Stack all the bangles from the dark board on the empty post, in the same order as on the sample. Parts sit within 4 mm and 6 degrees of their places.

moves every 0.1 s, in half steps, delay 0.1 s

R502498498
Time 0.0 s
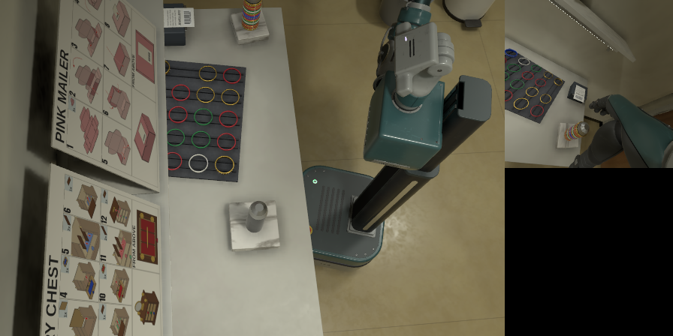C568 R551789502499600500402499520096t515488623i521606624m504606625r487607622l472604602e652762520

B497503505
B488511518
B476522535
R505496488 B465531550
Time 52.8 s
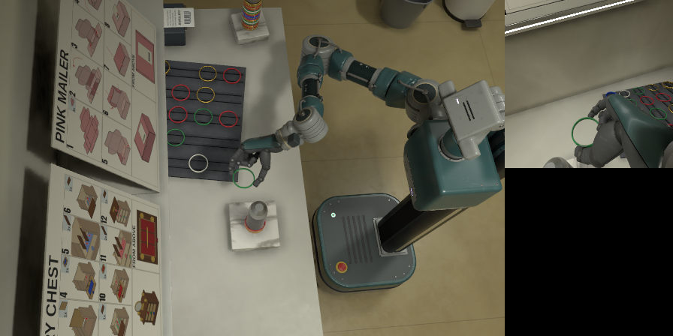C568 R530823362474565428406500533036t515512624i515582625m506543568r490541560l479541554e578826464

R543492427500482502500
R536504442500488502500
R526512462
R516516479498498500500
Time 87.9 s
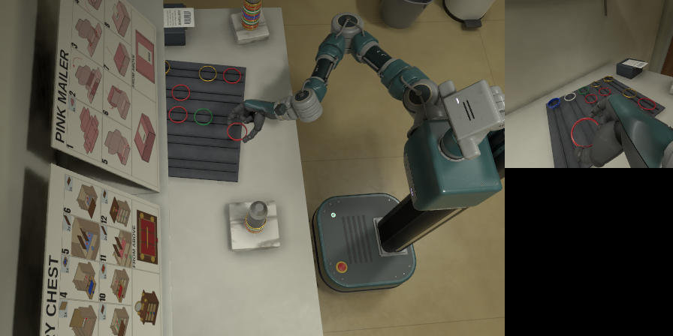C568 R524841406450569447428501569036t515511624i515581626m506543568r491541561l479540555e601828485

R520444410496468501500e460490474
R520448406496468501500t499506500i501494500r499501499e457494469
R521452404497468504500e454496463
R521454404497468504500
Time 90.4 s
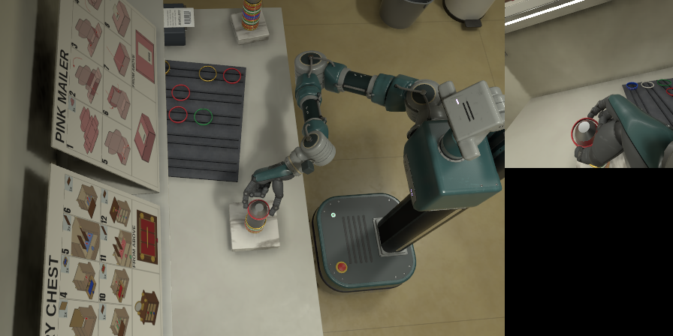C568 R536838351480564426403500526036t515511625i515581626m506543568r490542560l479540555e578836457

R504562501e522530510
R502556498e517522507
R502548498
R502540498
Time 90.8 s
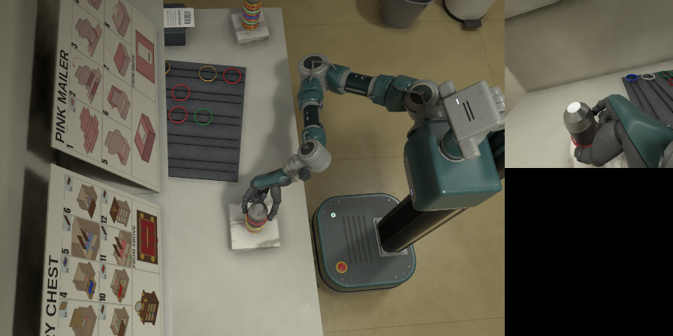C568 R536849351480564426403500526036t515511625i515581626m506543568r490542560l479540555e582842459

R502532498
R502522498
R502514498502500498500
R502506498
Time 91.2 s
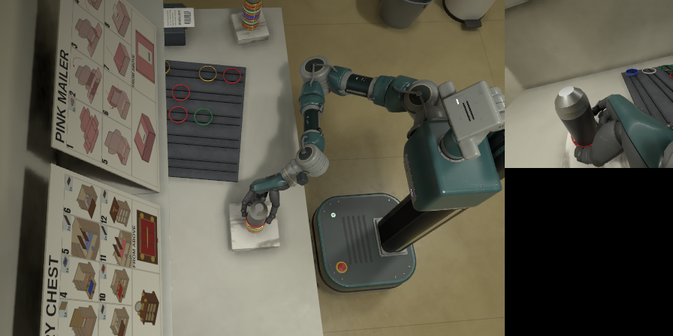C568 R536856351480564426403500526036t515511625i515581626m506543568r490542560l479540555e584845459

R502502498500500500500
hold
hold
R502498500t500504500i500496500
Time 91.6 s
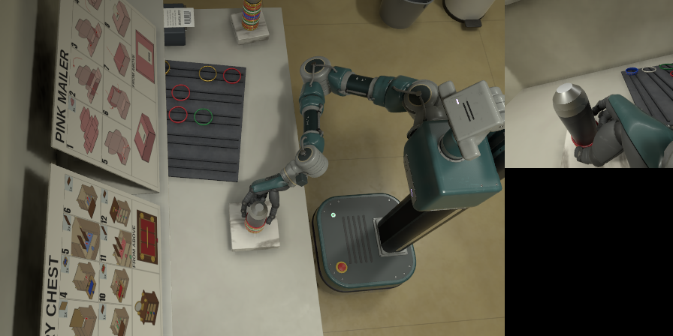C568 R536856351480564426403500526036t515511625i515581626m506543568r490542560l479540555e584845459

R504498503t500501500i500499500
R503498505t500499500i500501500
R505500507t500499500i500501500
R507496516t500498500i500502500
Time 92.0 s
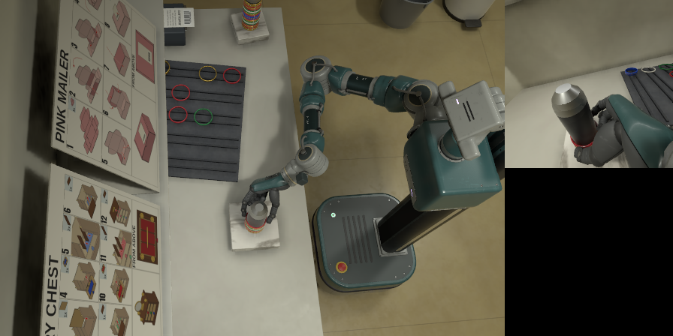C568 R536856352480564426403500526038t515510625i515582626m506543568r490542560l479540555e585845460

R509492526t500497500i500502500
R506488544t500494500i500506500m500500501r500500501l500500501e522476545
R497488558500502500500t500493500i500509500m500500504r500500502l500499502e528468556
R467490563502508500500m500500505r500500503l500498503
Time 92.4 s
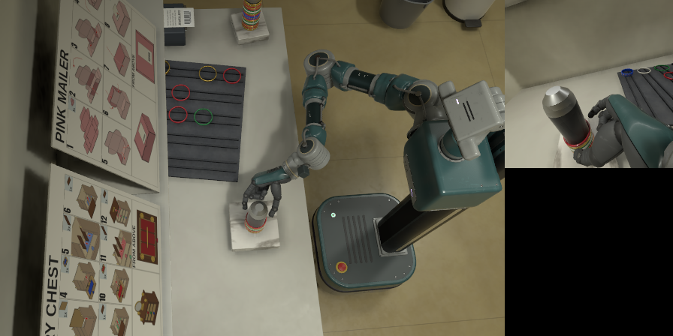C568 R537855360480565426403500526044t515506625i515587626m506543568r490542560l478540555e589841469

R436496557502514498500m500500504l501499503
R413500548502520498500m500500503r500500502
R406500541502524498500r500500502l500500502
R409502539502528498500e479492482
